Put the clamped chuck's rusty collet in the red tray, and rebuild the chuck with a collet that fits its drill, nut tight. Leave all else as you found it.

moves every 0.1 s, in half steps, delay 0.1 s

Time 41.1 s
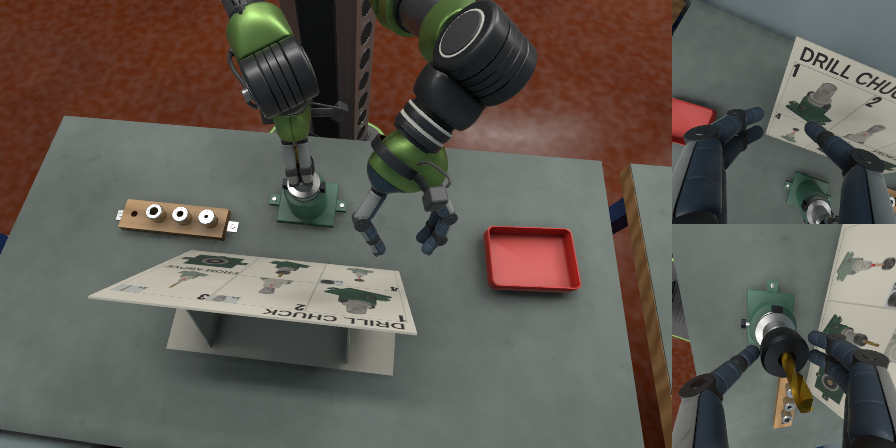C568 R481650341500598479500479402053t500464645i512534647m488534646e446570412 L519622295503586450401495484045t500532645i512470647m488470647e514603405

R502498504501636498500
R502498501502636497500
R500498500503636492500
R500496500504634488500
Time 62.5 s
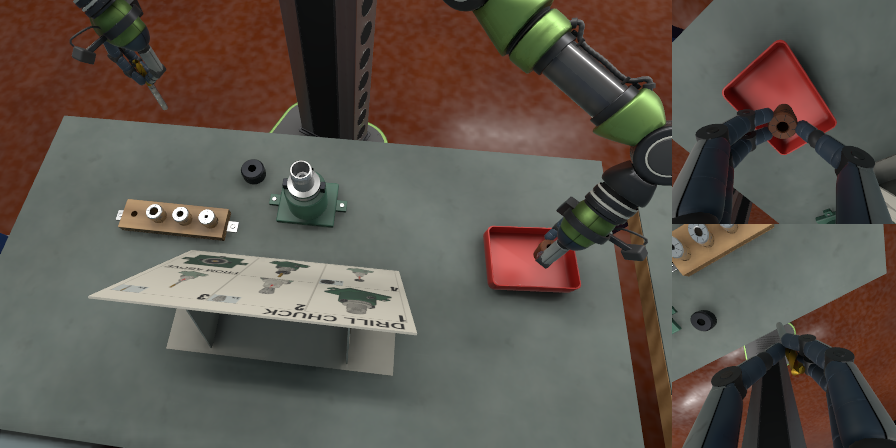C568 R411637381489599506412487546000t500493645i512506646m488511647e414604468 L589666307500600500429500430023t500521644i512480646m488481646e546588382

L499560504
L499550502
L498536503
hold
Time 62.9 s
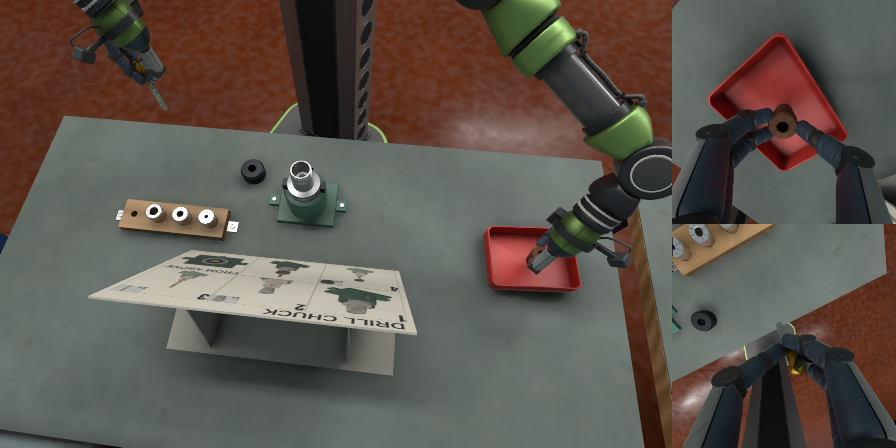C568 R411637381489599506412487546000t500493645i512506646m488511647e414604468 L589675307500600501429500430023t500521644i512480646m488481646e549584378

hold
hold
hold
Lt500490497i500509497m500509497
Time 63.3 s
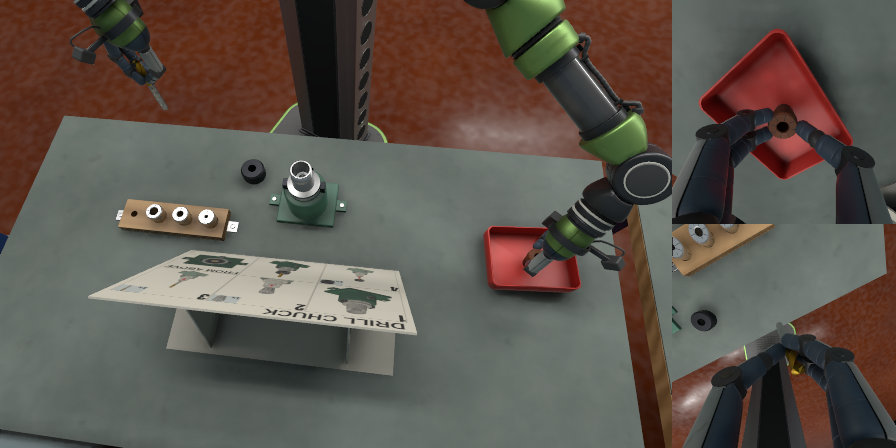C568 R411637381489599506412487546000t500493645i512506646m488511647e414604468 L589678307500600500429500430023t500521644i512480646m488481646e550583377

L500496503t500497499i500503499m500503499
Lt500501500i500499500m500499500
Lt500502500i500498500m500498500
Lt500503500i500497500m500497500
